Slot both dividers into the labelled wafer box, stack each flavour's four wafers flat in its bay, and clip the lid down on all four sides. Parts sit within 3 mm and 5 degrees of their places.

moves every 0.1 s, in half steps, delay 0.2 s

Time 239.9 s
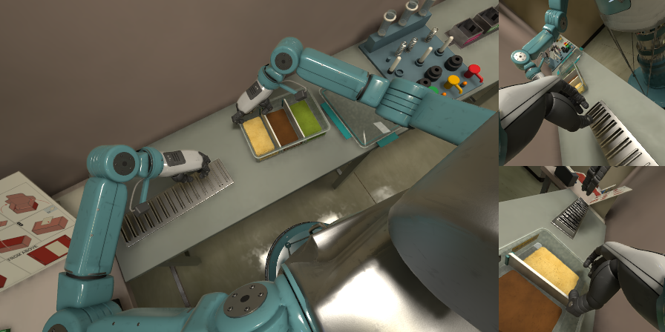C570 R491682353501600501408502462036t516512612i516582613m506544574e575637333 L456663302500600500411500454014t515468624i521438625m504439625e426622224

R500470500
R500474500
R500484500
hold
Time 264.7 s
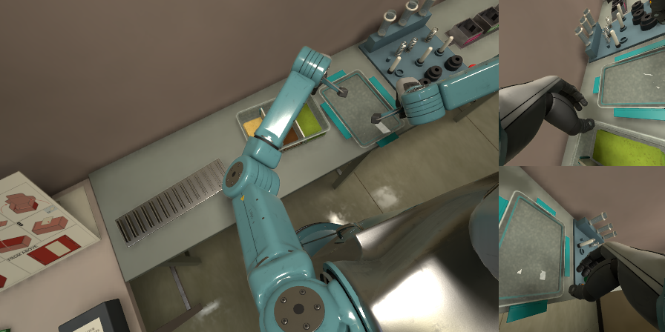C570 R601674352531595499515496599030t515524624i521569625m505569625e654615343 L544674373500600500462500407029t515475624i521431625m504431625e499638290

hold
hold
hold
hold
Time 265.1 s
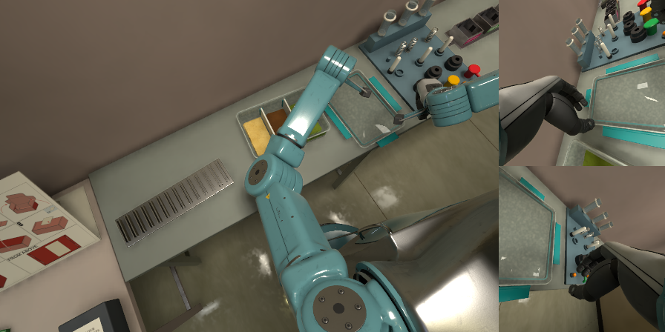C570 R606674351531595499516496599030t515524624i521569625m505569625e657615342 L549674373500600500461500408029t515475624i521431625m504431625e502638291

hold
hold
R500512500 L497506505
R500526500 L494516513
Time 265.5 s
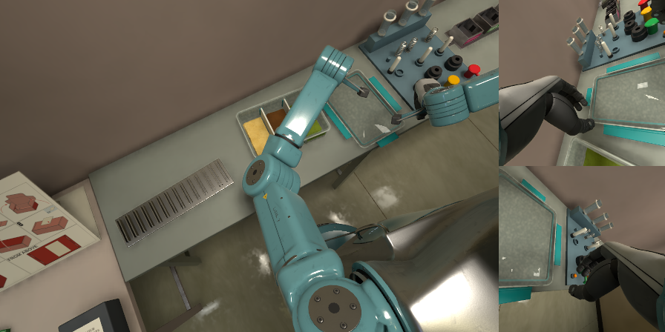C570 R606674351531595499516496599030t515524624i521569625m505569625e657615342 L549674373500600500461500408029t515475624i521431625m504431625e501638291

R498548499 L487530525
R498562499501500498500 L481542533
R500560500 L481550538e512480518
R500550500 L481550538e509472521
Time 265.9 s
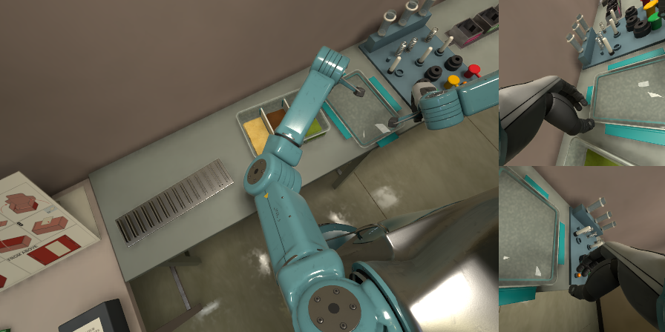C570 R606681351532595499516496599030t515524624i521569625m505569625e656620341 L547679377500600500461500408029t515475624i521431625m504431625e504637292

R498538499 L483542527e507476517
R501528498 L491536513e506486509
R501514498 L498530503e504492505
R498504499 L502522501e503496502
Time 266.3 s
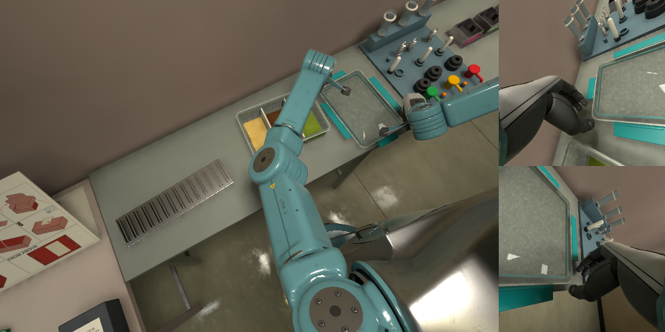C570 R606691351532595499516496599030t515524624i521569625m505569625e654624340 L544689383500600500461500408029t515475624i521431625m504431625e506633296

R492502501 L508512499e502498501
R485500504 L515504496e502498501
R481500506i501500501 L518500495e502498501
R480500508t501502500 L518500495e502498501
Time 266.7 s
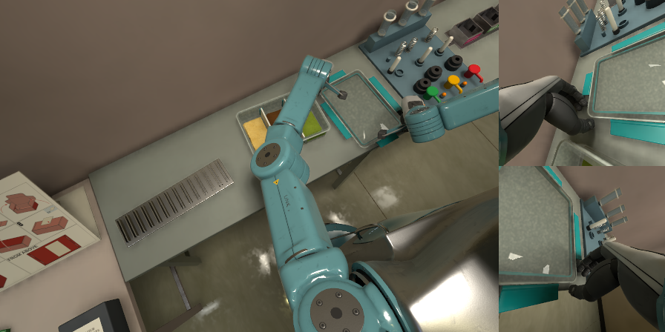C570 R605692351532595499516495599031t515523624i520569625m505569625e653624340 L545692383500600500461500408029t515475624i521431625m504431625e506632296

R484500506t502505500i501500500m500499500 L514500498e500498500
Rt504510498i501498499m500498499 Li500501500
Lt502499500
Rt505510499 Li501502500
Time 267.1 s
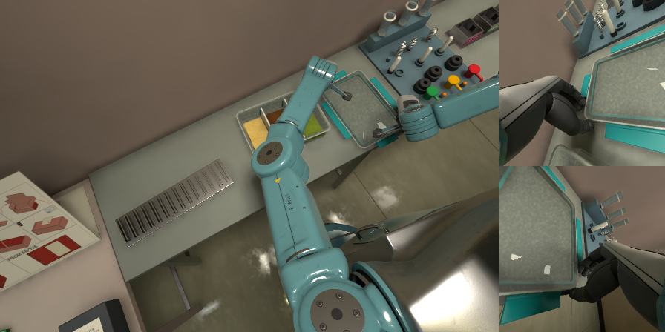C570 R603692352533594499516495599035t512520625i520569625m505569625e651625341 L546692383499600500462500408031t513476624i520429625m504431625e506631297

R492500504t505512498i501496499m500499500 L511500495t503499500
R489500505t505514498i500494499m500498500 L513502495i502503500
R487500505 L516502494t503499501i502504500e500496500
R487500505t506513498i501495499 Lt503498501i502505500e500496500
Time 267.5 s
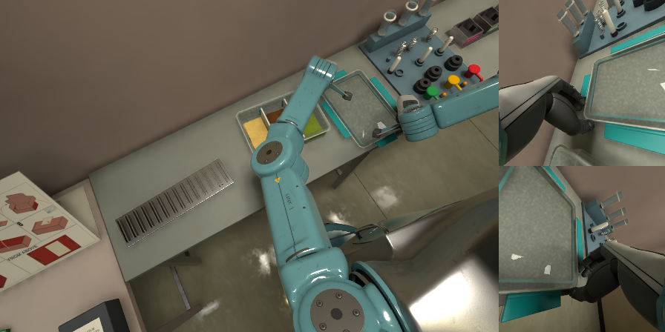C570 R603692352533594499517495599032t511521624i520569625m505567624e651625341 L546692383499600501462500407032t514477624i520428626m504431625e506631297

Rt506511498i501496499m500501500 Lt504497500
Rt507510499i502497500 Li502506499
Rt507508499i502498500 Li502507498
R489498505m500501500 L515500493t505497499i502508498
R490492503t507508499i501499500 L516494491t505496499i502508498
R492480501t507508499 L516482491e489492502
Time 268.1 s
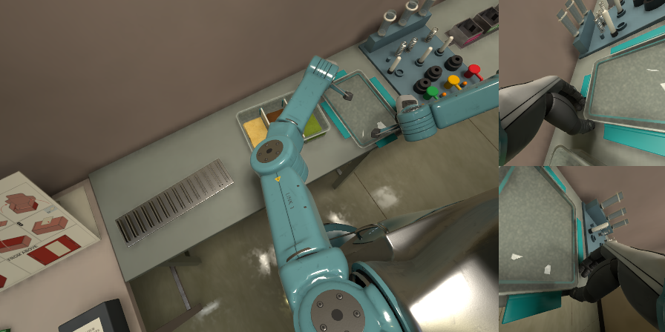C570 R602692352533594499517495598033t511520624i519569625m505567624e650625341 L546692383499600501462500407033t514477625i520428626m504431625e506631297

R493460500t507509499 L518464488i502508499e480486503
R494444498t507510499i501497499 L519448484t505495500
R492436497500498503500e502462514 L515440479498500496500t505494499i502509498
R488436499500492503500t508512498e495446521 L506438475499496494500
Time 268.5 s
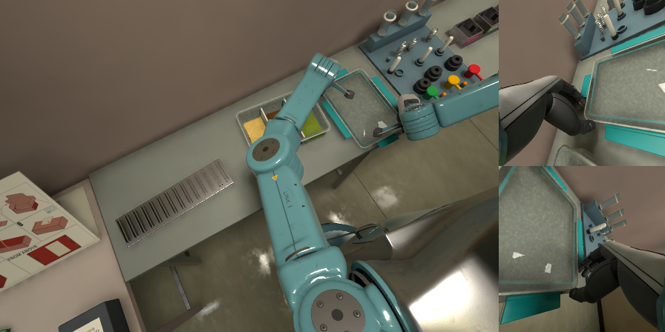C570 R603687350533594498516496599035t511519625i520570625m505567624e652622342 L547687382499600501462500407033t515478624i521429626m504431625e501628297

R478444504502484501500t508513498e486442524 L488450462497486493500t505493499i501509498
R467458509503474502500t508514498i501497499m500499500e483448520 L470464449496478492500
R458472515502470504500i501496499e485462514 L459478444496474492500t505492499i500509498
R454484517500468503500t508514498e486476510 L459490444497472493500
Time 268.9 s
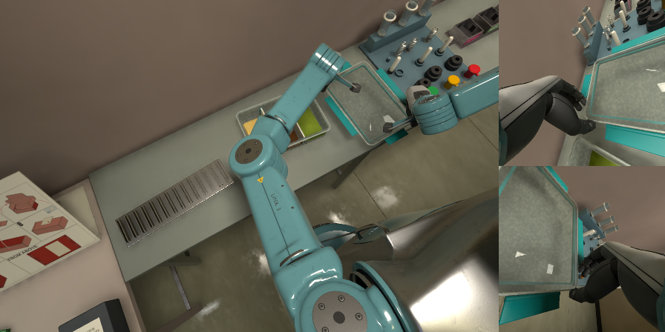C570 R601676350533594501508496600035t511519625i520569625m505567624e650612345 L543676376501600500471500404033t515478625i522430626m504431625e490627293

R453492518500466503500e485482507 L460496442497470493500t505491499
R450492519500466503500 L460498442499470492500i501510498
R446492518502466504500 L461498444499470492500
R454498517502468501500t498496501i501503501m500503501 L447500450496468495500t499500500i500499500
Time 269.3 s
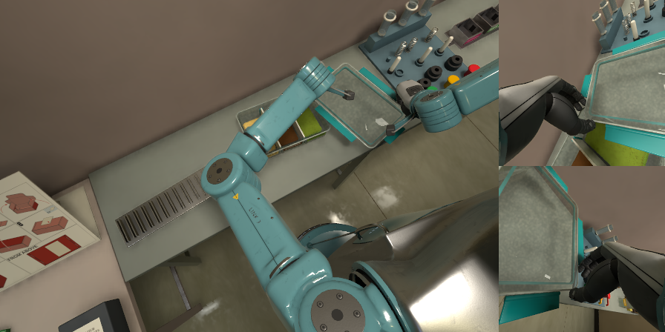C570 R593674353531595508485496599028t514525624i520567624m505567624e648608347 L533674365505600500493500400029t517476625i522432625m504431625e479631284

R453500518500468500500 L448502452497468493500t496505500i499493501
R462500515500474500500t497493501i500503501 L459500461499474494500i499493502
R480500508500486500500 L479500481t497504500
hold
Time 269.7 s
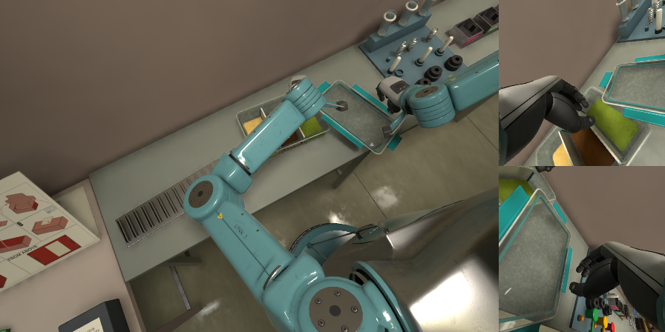C570 R583674357528595516462496593028t515526624i521569625m505569625e645606348 L523674354510599501516499401026t517473624i522434624m504431625e471634275

L502500501499500502500i500499500
L500500500
hold
R500500500 L500500500
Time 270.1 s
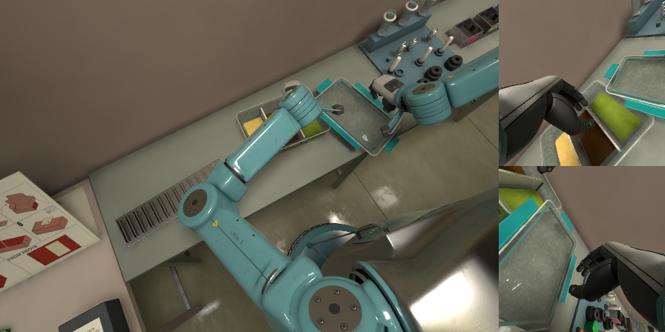C570 R582674358528595517459496591030t515524624i521569625m505569625e645606348 L521674353510599501519499402030t515476624i521431626m504431625e471634275

hold
Rm499493501
Rm500486494
Rm500486494
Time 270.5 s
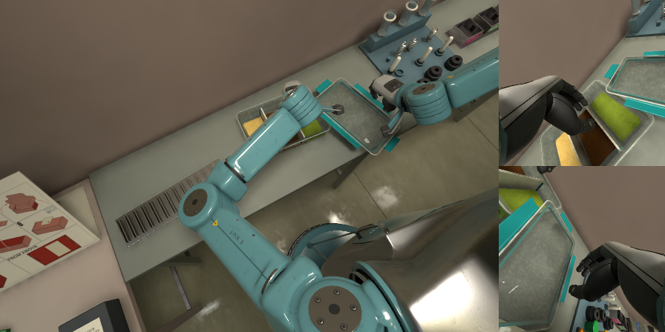C570 R582674358528595517459496591030t515524624i521569625m505569625e645606348 L521674353510599501519499402030t515476624i521431626m504431625e471634275

Rm501486493
Rm501488492
Rm501488492
Rm500489491
